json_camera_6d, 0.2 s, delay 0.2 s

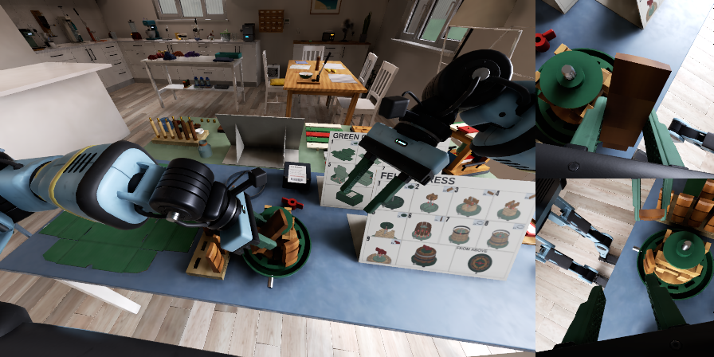R 167 32 328, -51 78 35, -47 -60 65, 45. L -2 123 393, 57 51 65, 24 65 -72, 39. Base. Camera 586, 0 -74 -67
{"right": {"position": [0.167, 0.032, 0.328], "rotation": [-0.720, -0.170, -0.672, -0.467, -0.597, 0.652], "gripper": 0.045}, "left": {"position": [-0.002, 0.123, 0.393], "rotation": [0.788, -0.562, -0.250, 0.236, 0.652, -0.720], "gripper": 0.039}, "base": [0.000, 0.000, 0.000]}

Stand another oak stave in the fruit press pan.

{"right": {"position": [0.167, 0.032, 0.327], "rotation": [-0.716, -0.174, -0.677, -0.466, -0.603, 0.648], "gripper": 0.045}, "left": {"position": [0.093, 0.110, 0.368], "rotation": [0.729, -0.670, -0.142, 0.425, 0.605, -0.673], "gripper": 0.026}, "base": [0.000, 0.000, 0.000]}
